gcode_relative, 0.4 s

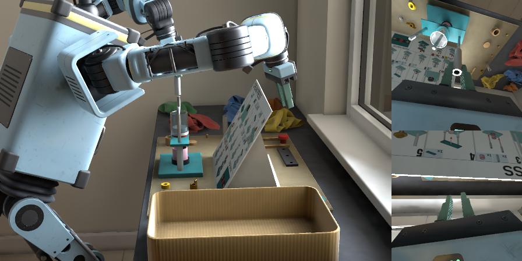R 555 -358 263, 25 -7 -96, 25 97 0, 21. L 410 13 313, 23 -13 -96, 50 87 0, 18. Base. Camera -489 -1592 654, 49 82 -28, 85 -52 -3

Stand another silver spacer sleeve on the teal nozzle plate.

T2 G91 G1 X1.0 Y-1.7 Z-7.1 A0.3 B0.6 C0.0 S10.6
